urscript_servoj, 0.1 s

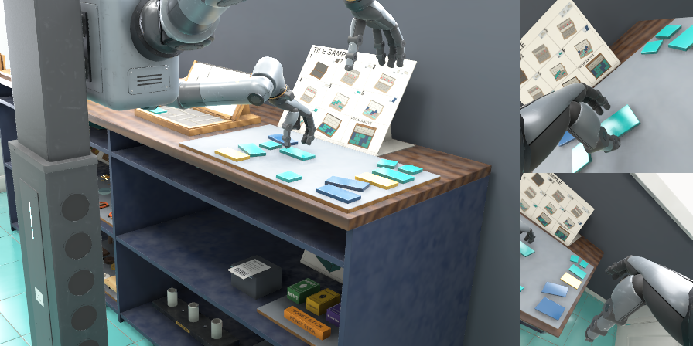R joints 83 133 -79 121 -73 54 -172, 431 -387 333, 0 -1 -100, 100 0 0, 96, tips 17 -13 122, 29 106 123, 6 107 125, -18 107 121. L joints 36 16 -55 95 6 -83 64, 569 -36 53, -1 0 -100, -100 1 1, 54, tips 17 -12 124, 27 -82 125, 6 -82 125, -13 -40 67. Torso joints 678. Base. Camera -576 -1237 528, 61 72 -33, 77 -64 3
servoj([1.4531, 2.3234, -1.3750, 2.1166, -1.2727, 0.9488, -3.0058]) # right
rq_move(0) # right
set_thumb([0.017, -0.013, 0.122]) # right
set_index([0.029, 0.106, 0.123]) # right
set_middle([0.006, 0.107, 0.125]) # right
set_ring([-0.018, 0.107, 0.121]) # right
servoj([0.6269, 0.2808, -0.9549, 1.6614, 0.1066, -1.4527, 1.1245]) # left
rq_move(113) # left
set_thumb([0.017, -0.012, 0.124]) # left
set_index([0.027, -0.082, 0.125]) # left
set_middle([0.006, -0.082, 0.125]) # left
set_ring([-0.013, -0.040, 0.067]) # left
set_torso([0.678])
set_base([0.000, 0.000, 0.0000])

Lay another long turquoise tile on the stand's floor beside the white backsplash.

servoj([1.4529, 2.3226, -1.3750, 2.1159, -1.2728, 0.9488, -3.0059]) # right
servoj([0.6223, 0.2794, -0.9598, 1.6436, 0.1015, -1.4330, 1.1271]) # left
rq_move(112) # left
set_index([0.026, -0.081, 0.125]) # left
set_middle([0.006, -0.081, 0.125]) # left
set_base([0.000, 0.000, -0.0003])
